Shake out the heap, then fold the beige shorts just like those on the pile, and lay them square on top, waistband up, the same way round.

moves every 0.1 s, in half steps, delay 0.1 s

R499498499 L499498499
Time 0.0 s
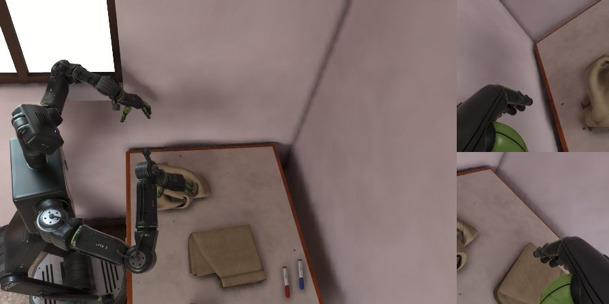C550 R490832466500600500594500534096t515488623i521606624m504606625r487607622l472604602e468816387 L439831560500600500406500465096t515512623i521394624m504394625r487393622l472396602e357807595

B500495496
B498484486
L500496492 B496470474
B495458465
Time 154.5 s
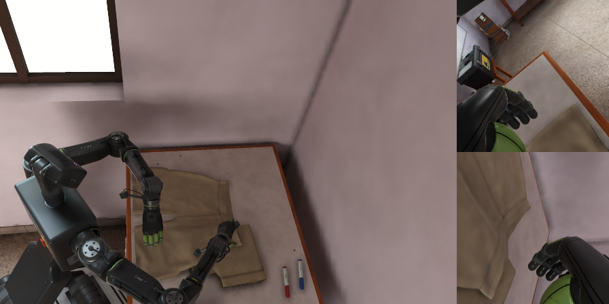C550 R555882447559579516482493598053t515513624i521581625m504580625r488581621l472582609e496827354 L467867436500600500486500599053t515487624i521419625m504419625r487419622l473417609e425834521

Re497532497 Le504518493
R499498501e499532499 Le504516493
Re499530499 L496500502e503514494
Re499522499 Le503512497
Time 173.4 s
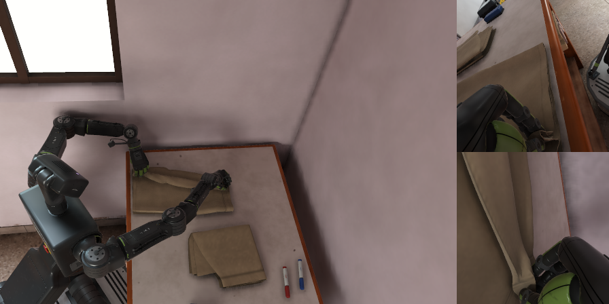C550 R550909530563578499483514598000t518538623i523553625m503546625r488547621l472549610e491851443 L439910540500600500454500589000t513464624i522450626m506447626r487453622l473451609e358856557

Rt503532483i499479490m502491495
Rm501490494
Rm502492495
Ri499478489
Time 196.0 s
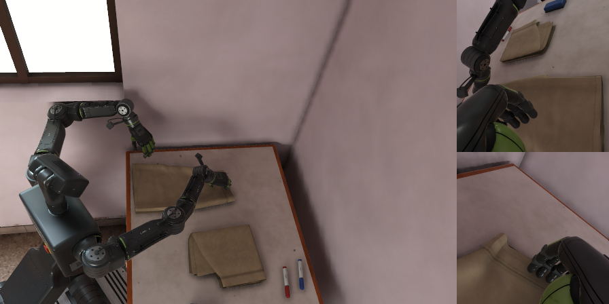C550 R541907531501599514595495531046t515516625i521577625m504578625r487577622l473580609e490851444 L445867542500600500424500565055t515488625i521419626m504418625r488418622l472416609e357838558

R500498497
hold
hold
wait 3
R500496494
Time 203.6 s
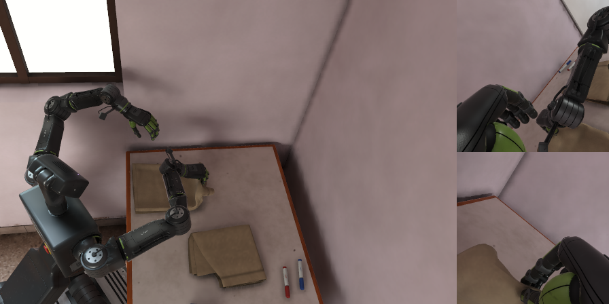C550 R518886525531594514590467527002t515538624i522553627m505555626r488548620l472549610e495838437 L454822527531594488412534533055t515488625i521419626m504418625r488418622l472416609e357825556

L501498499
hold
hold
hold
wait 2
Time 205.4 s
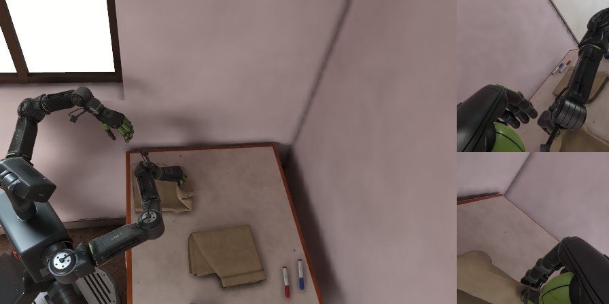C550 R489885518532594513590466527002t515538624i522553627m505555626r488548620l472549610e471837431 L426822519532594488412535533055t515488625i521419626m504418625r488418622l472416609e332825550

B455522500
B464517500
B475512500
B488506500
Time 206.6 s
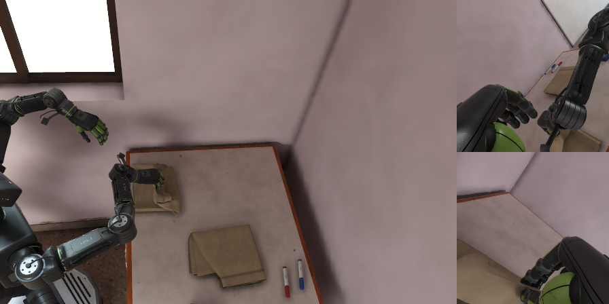C550 R468886513532594513590466527002t515538624i522553627m505555626r488548620l472549610e446838425 L405822515532594488412534533055t515488625i521419626m504418625r488418622l472416609e307825544

hold
hold
hold
hold
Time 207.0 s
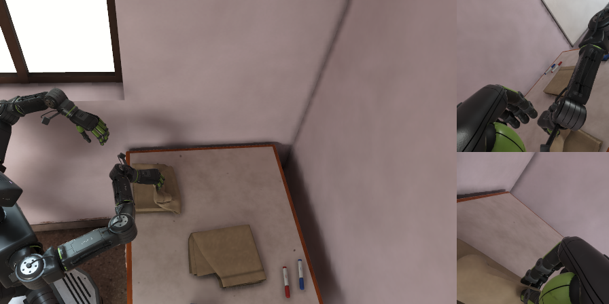C550 R468886513531594513590466527002t515538624i522553627m505555626r488548620l472549610e446838425 L405822515532594488412534533055t515488625i521419626m504418625r488418622l472416609e307825544

hold
R493498496501502493500
R484500493504502487500
R477502492504502484500
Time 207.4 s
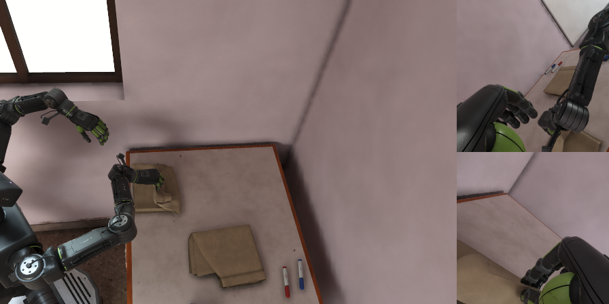C550 R467886513535593513589463526002t515538624i522553627m505555626r488548620l472549610e446838425 L405822515532594488412534533055t515488625i521419626m504418625r488418622l472416609e307825544

R476502493502502483500
R474504492502502483500
R474508492504502482500
R473512491505502480500
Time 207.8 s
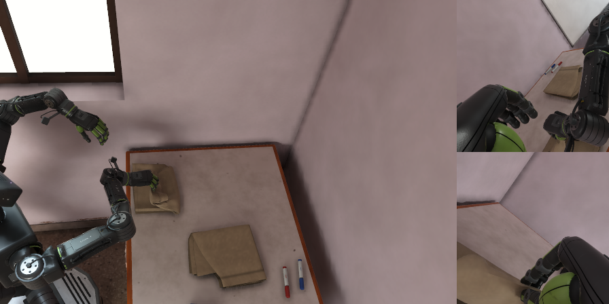C550 R463887512547587515584451524002t515538624i522553627m505555626r488548620l472549610e444839428 L405822515532594488412534533055t515488625i521419626m504418625r488418622l472416609e307825544

R471514489505504480500
R470516491504504479500
R469516492505504477500e477514530
R469518489504502479500
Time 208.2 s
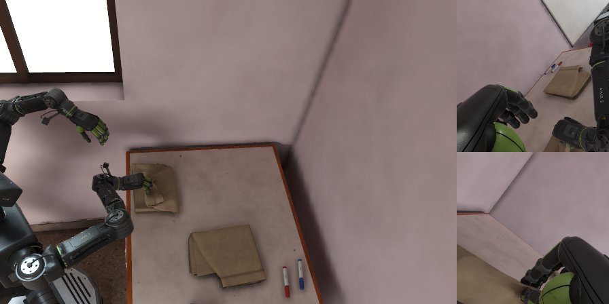C550 R457891510561578517575437520002t515538624i522553627m505555626r488548620l472549610e441843432 L405822515532594488412534533055t515488625i521419626m504418625r488418622l472416609e307825544

R470520488505502480500
R473524488505502483500
R473528491505500483500e481538517
R476528491505500483500e482548513
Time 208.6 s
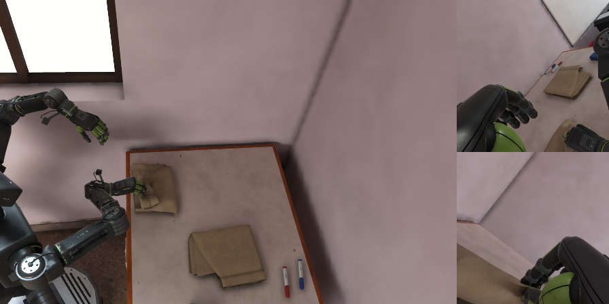C550 R451895509571567519565426516001t515538624i522553627m505555626r488548620l472549610e437847437 L405822515532594488412534533055t515488625i521419626m504418625r488418622l472416609e307825544

R476528491504500484500e483556509
R476528491503500486500e482550507
R479528491503500486500e475526518
R487516493
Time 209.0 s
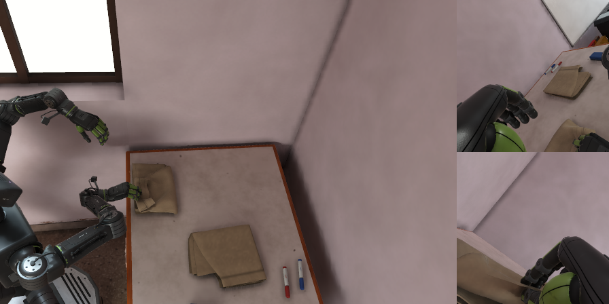C550 R446902508579558520556419515001t515538624i522553627m505555626r488548620l472549610e433858439 L405822515532594488412534533055t515488625i521419626m504418625r488418622l472416609e307825544

hold
hold
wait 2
Rt505536481e497496503
R498496496t504526488i497483493m499493496r500504501l499505500e493486510
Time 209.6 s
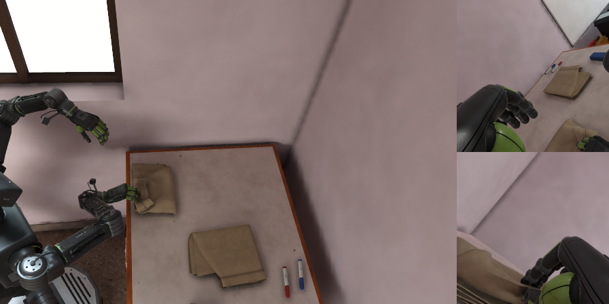C550 R445904507580556521554417514001t515538624i522553627m505555626r488548620l472549610e431859441 L405822515532594488412534533055t515488625i521419626m504418625r488418622l472416609e307825544

R497496497t501505497i499500498m499504498r500509501l498514501e492484511
R496496499t501490500i500512498m499511499r500519502l500518500
R497494497t502487501i503514499m500512500r500516501l501514500
R498494496t501486502i502514499m500509501e497494503
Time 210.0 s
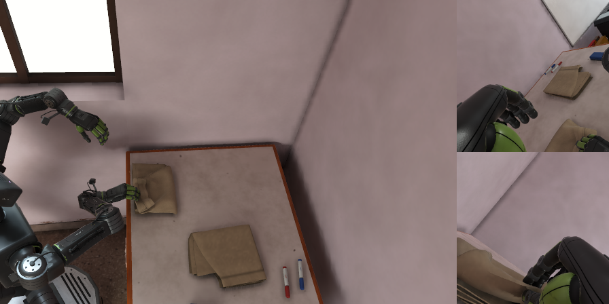C550 R445903507580556521554417514007t514537623i520557626m504560625r488557621l471561610e430856442 L405822515532594488412534533055t515488625i521419626m504418625r488418622l472416609e307825544

R498496496t500493501i500506500m500503500r500504500l501504499e494492506
R497496497t500499500i500501500e494492506
Ri499498501e497496503
Ri500498500l500501500
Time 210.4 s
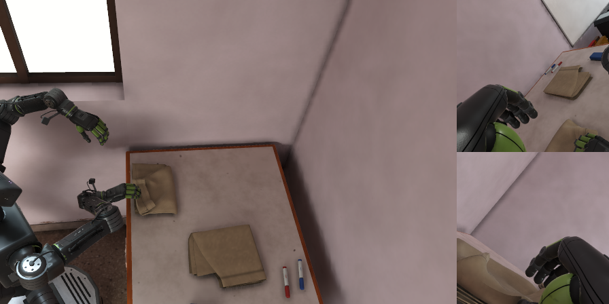C550 R444903507580556521554417514029t515525625i521569625m504568625r488568622l472569609e429855443 L405822515532594488412534533055t515488625i521419626m504418625r488418622l472416609e307825544

Rt500501500
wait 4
R479498493500500503500t500495500i500506500m500505500r500505500l500505500e476466525
R462496488e454442542
R457490487499500501500e454448536
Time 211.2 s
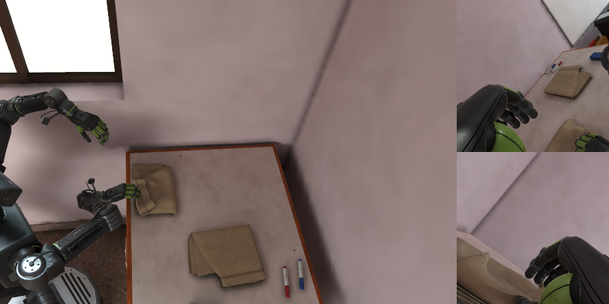C550 R443903507580557521555418514028t515525624i521568625m504569625r488569622l472571609e427852445 L405822515532594488412534533055t515488625i521419626m504418625r488418622l472416609e307826544

R462488488499502504500i500501500e464458526
R467488488497502511500e482470510
R472478492495500517500e503470497
R474468492492500526500e525474482
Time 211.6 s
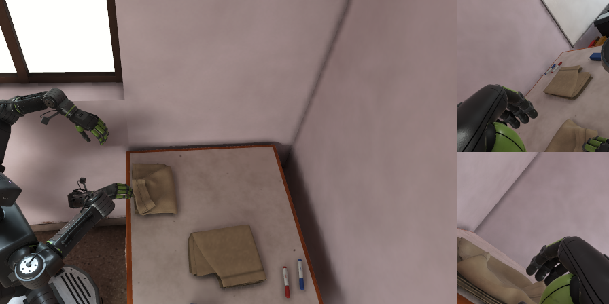C550 R434901505577560520558420514036t515521624i521573625m504573625r488573622l472575609e420842451 L405822515532594488412535533055t515488625i521419626m504418625r488418622l472416609e307825544

R480456495492500531500e542480471
R491454497492500531500e543480467
R501458499492498531500e543486464
R507460498491498533500e544488459
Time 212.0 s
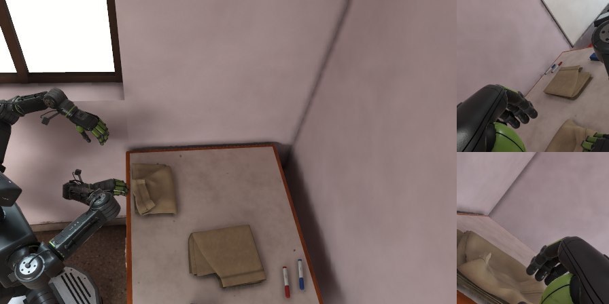C550 R429894504562576516574436519036t515521624i521572625m504573625r488573622l472575609e427837445 L405822515532594488412534533055t515488625i521419626m504418625r488418622l472416609e307825544

R513462501491496533500e539480462
R517466502491496530500e530474465
R520466502494498527500e525474468
R523472502494496527500
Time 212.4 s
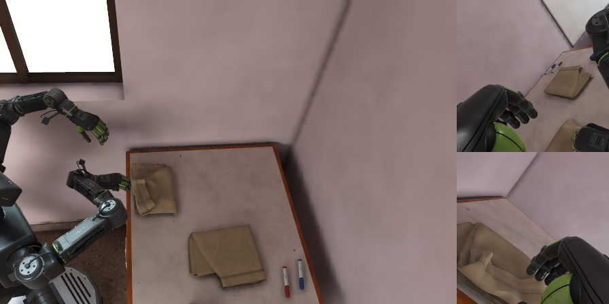C550 R431886504541590511587457525036t515521624i521572625m504573625r488573622l472575609e436832437 L405822515532594488412534533055t515488625i521419626m504418625r488418622l472416609e307825544

R527470504493496524500
R530474504493498524500
R530478504493498521500
R518486501497498511500
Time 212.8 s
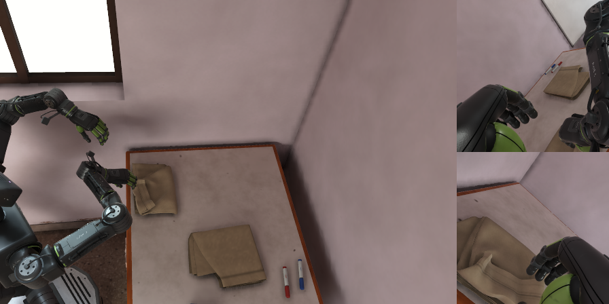C550 R436881505522597507593477529036t515521624i521572625m504573625r488573622l472575609e441829430 L405822515532594488412534533055t515488625i521419626m504418625r488418622l472416609e307825544

hold
R500498497500500500500
hold
hold
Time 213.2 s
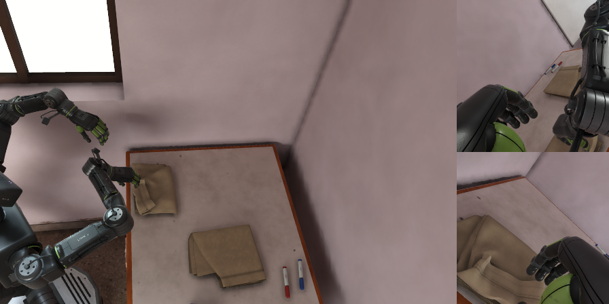C550 R438880506517598506594482530036t515521624i521572625m504573625r488573622l472575609e442829428 L405822515532594488412534533055t515488625i521419626m504418625r488418622l472416609e307825544

hold
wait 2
R500500497
hold
hold
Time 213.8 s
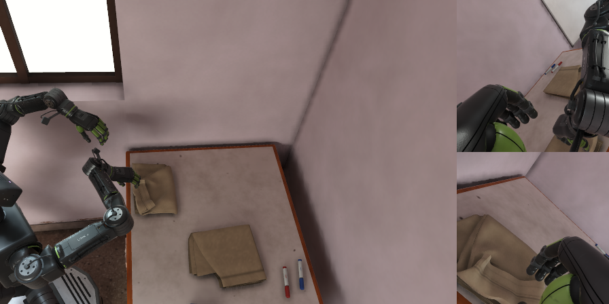C550 R438880506517598506594482530036t515521624i521572625m504573625r488573622l472575609e442829428 L405822515532594488412534533055t515488625i521419626m504418625r488418622l472416609e307825544

hold
R513498501497500509500t500488500i500512500m500512500r500512500l500512500
R524500507493498519500t500476500i500524500m500520501r500523500l500522497
R528502508493496521500t500472500i500529500m500528501r500530500l499526493
R526502505495496520500t500478499m500523500l500518493
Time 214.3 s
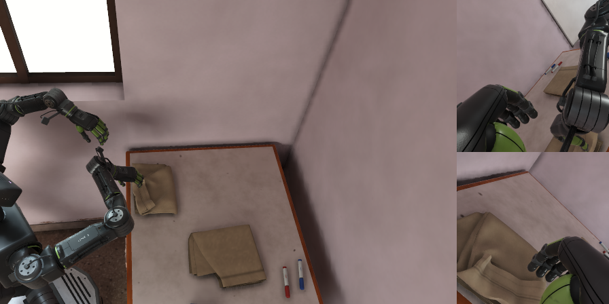C550 R440880507510599503595490531058t515511625i521584626m504583626r488584622l472587609e443830427 L405822515532594488412534533055t515488625i521419626m504418625r488418622l472416609e307825544

R523502505492496520500t500488498r500512499
R521504507492496520500i500503499l500502499
R520506505493496521500l500501500
R518508504495498520500
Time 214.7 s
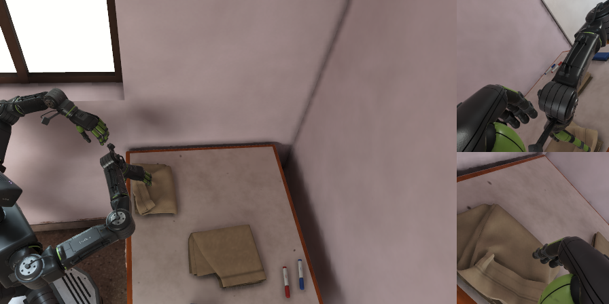C550 R445882508494600497594507534096t515489623i521603625m504606626r488606622l472604602e444832427 L405822515532594488412534533055t515488625i521419626m504418625r488418622l472416609e307825544

R517510502493498519500
R513510501493496519500
R506504500497498511500
R501500499l500501499
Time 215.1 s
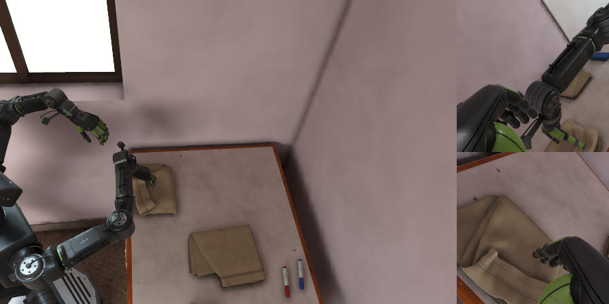C550 R448884509479597492591523535096t515488623i521604625m504606626r488607621l472603603e444836428 L405822515532594488412534533055t515488625i521419626m504418625r488418622l472416609e307825544

R500498497500500500500
hold
hold
hold
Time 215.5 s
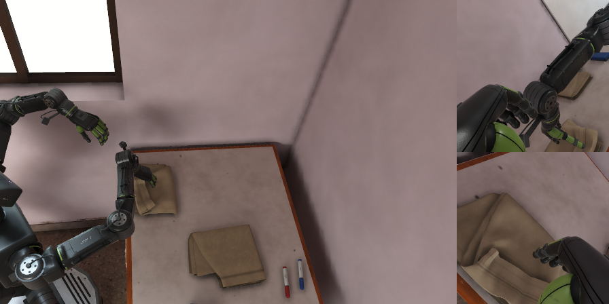C550 R448884510477597491590524535096t515488623i521604625m504606626r488607621l473601604e444836428 L405822515532594488412534533055t515488625i521419626m504418625r488418622l472416609e307825544

hold
R501512499
R506526500
R507540498e500518503
R507546498e500516500
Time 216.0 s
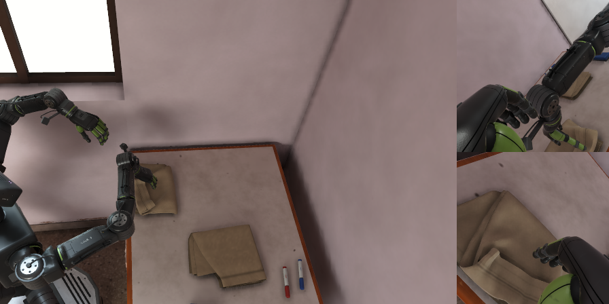C550 R449888510477597491590524535096t515488623i521604625m504606626r488607621l473601604e444838428 L405822515532594488412534533055t515488625i521419626m504418625r488418622l472416609e307825544

R504546498
R501540499
R497532497
R494526494
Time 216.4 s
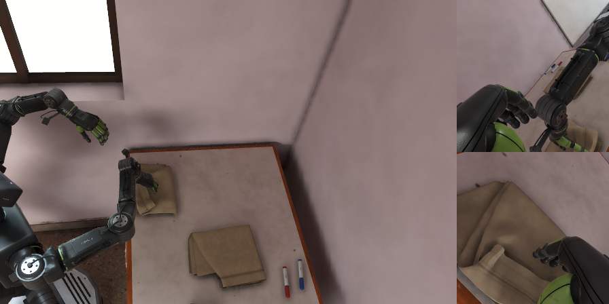C550 R450898510477597491590524535096t515488623i521604625m504606626r488607621l473601604e444842428 L405822515532594488412534533055t515488625i521419626m504418625r488418622l472416609e307826544

R491518495
R489512495
R484506493
R481500490
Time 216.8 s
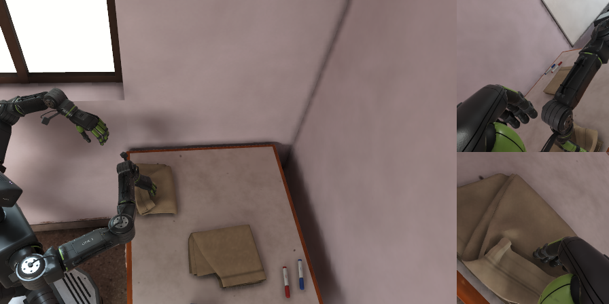C550 R448903510477597491590524535096t515488623i521604625m504606626r488607621l473601604e444844428 L405822515532594488412534533055t515488625i521419626m504418625r488418622l472416609e307826544

R477498489
R474496489
R471496489
R471496489
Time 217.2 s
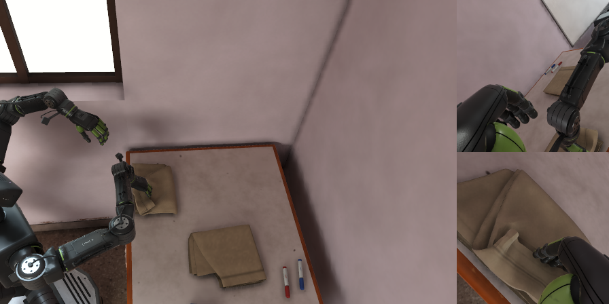C550 R443903508478597491590524535096t515488623i521604625m504606626r488607621l473601604e445845427 L405822515532594488412534533055t515488625i521419626m504418625r488418622l472416609e307826544

R470488488
R469478489
R467474488
R466472487500498500500
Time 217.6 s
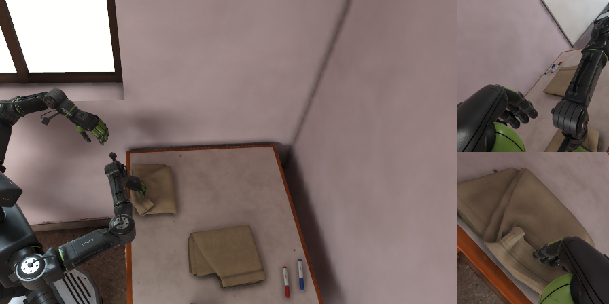C550 R436900506478597491591524535096t515488623i521604625m504606626r488607621l473601604e445844427 L405822515532594488412534533055t515488625i521419626m504418625r488418622l472416609e307826544

R469476489e499484501
R470482491e497486503
R471488489e497490503
R470494488
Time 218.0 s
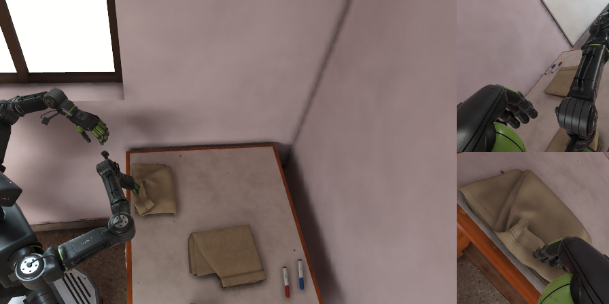C550 R429896504478597491590524536096t515488623i521604625m504606626r488607621l473601604e445840427 L405822515532594488412534533055t515488625i521419626m504418625r488418622l472416609e307825544

R467498488
R467504488
R469512489
R471518489
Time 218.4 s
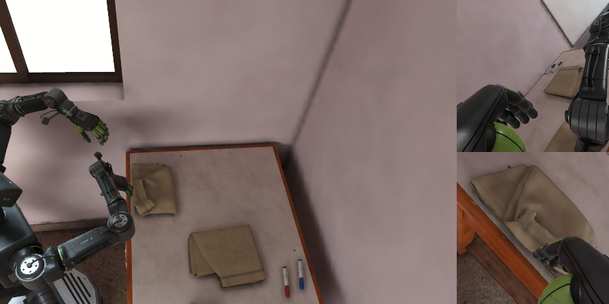C550 R422897502478597491590524536096t515488623i521604625m504606626r488607621l473601604e444840428 L405822515532594488412534533055t515488625i521419626m504418625r488418622l472416609e307825544

R476520491
R480522492
R484522493
R489522495
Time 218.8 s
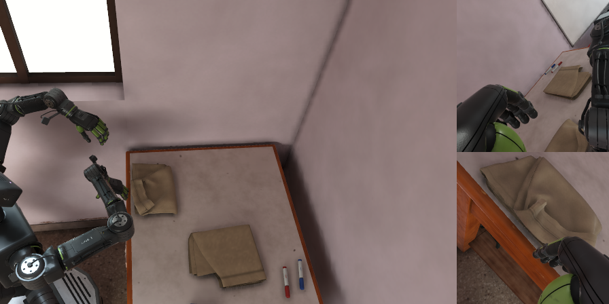C550 R417902501478597491590524536096t515488623i521604625m504606626r488607621l473601604e443843429 L405822515532594488412534533055t515488625i521419626m504418625r488418622l472416609e307825544

R491520495
R494516497
R496512499
R497510497
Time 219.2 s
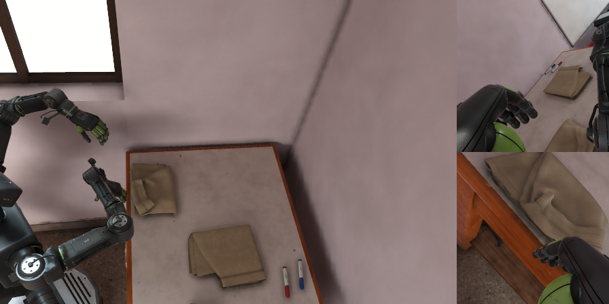C550 R416906501478597491590524536096t515488623i521604625m504606626r488607621l473601604e443846430 L405822515532594488412534533055t515488625i521419626m504418625r488418622l472416609e307825544

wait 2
R500498497
hold
R500494497t500505501i500494501m500494500r500494500l499494503
R503472497501500501500t500511502i500488501m500488500r500488500l500489505
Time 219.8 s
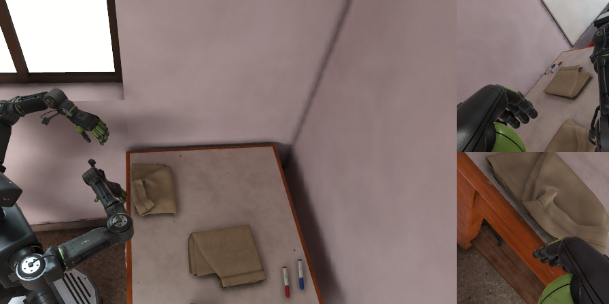C550 R415907501478597491590524536096t515488623i521604625m504606626r488607621l473601604e443847430 L405822515532594488412534533055t515488625i521419626m504418625r488418622l472416609e307825544

R504448498500500503500t500514501m500489500r500488500l500488504e503468497 Le500498500
R508438500499502504500t500512500i500494499m500489500r500488500l500488502
R514438500t500509500i500493499m500488500r500488500l500494500
R517452500499500504500t500510500i500491500m500488500r500488500l500495500
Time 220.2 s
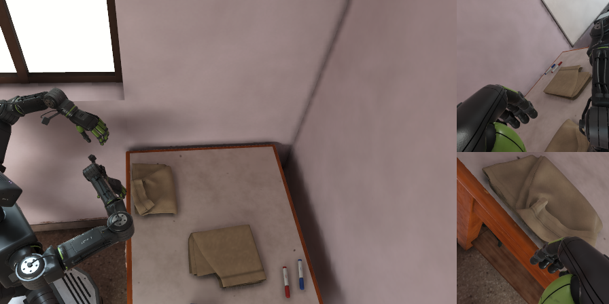C550 R416898501476597491590526535076t515502625i521592626m504593626r488593621l473586609e443841429 L405822515532594488412534533055t515488625i521419626m504418625r488418622l472416609e307825544

R521464501497498506500t500511500i500490500m500488500r500489500l500497500
R531474502496498510500i500495500m500495500r500495500
R540480502495498514500t500502500i500496500m500496500r500497500
R552486503495498514500t500498500i500499500m500499500
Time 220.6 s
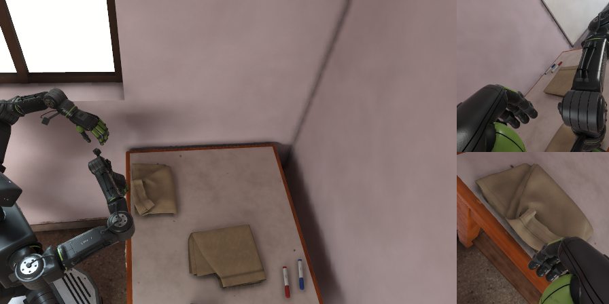C550 R421890501471595489588531535052t515514625i521582626m504579626r488579621l473581609e444838427 L405822515532594488412534533055t515488625i521419626m504418625r488418622l472416609e307825544

R561488503493496513500t500506499i500495499m500496499
R568490504493496513500t500502500i500497500m500499500
R572492506496498513500t500508499i500495499m500498499
R572496506496498513500t500499500i500501500m500501500
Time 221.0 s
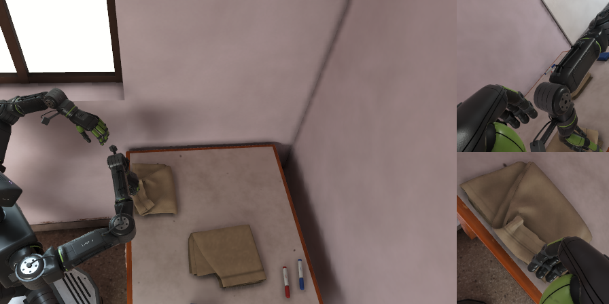C550 R434887502461591483583542535045t515517624i521577625m504577625r488579622l473581609e445839426 L405822515532594488412534533055t515488625i521419626m504418625r488418622l472416609e307825544

R574496504496498510500i500501500
R574498504496498510500
R568500504497498509500
R541500501
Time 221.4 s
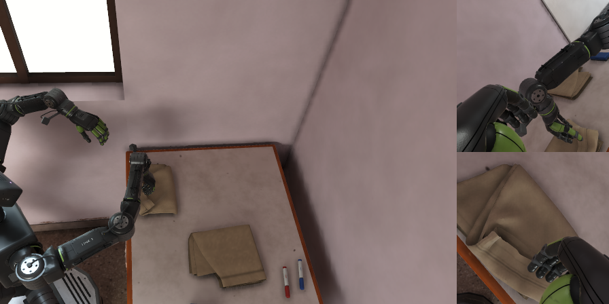C550 R450886504453586480578551535046t515517624i521578625m504577625r488579622l473581609e444840429 L405822515532594488412534533055t515488625i521419626m504418625r488418622l472416609e307825544

R513498498500500500500
hold
hold
hold
